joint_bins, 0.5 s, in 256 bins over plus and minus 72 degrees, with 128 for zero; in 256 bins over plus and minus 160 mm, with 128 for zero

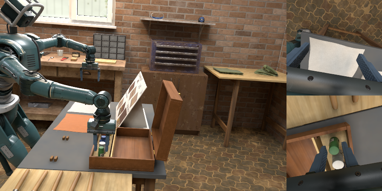R joints 72 55 -73 44 -99 84 -96, 522 -560 877, 0 -1 -100, -99 11 0, 34. L joints 103 68 -107 108 -88 83 -57, 427 336 955, 1 0 -100, 99 -11 1, 110. Torso joints 396. Base. Camera 521 -1559 1404, 15 95 -28, 99 -14 7

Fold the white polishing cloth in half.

131 131 128 137 127 133 137 84 128 128 128 128 128 128 128 255 128 128 128 128
